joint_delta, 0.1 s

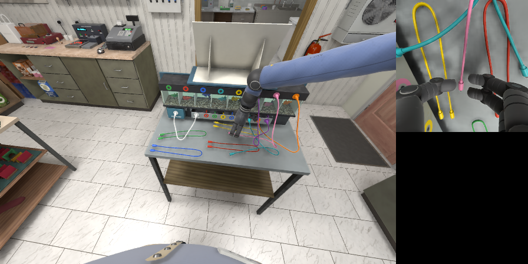R joints 105 29 -127 100 -53 8 -3, 788 -138 37, 4 10 -99, -96 29 -1, 21, tips 0 -22 158, 15 21 160, -15 22 159. Torso joints 741. Base. Camera 137 5 706, 68 9 -73, 13 -99 0

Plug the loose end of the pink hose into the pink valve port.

R500500500499500499499501t500500500i500500500m500500500 B500500500
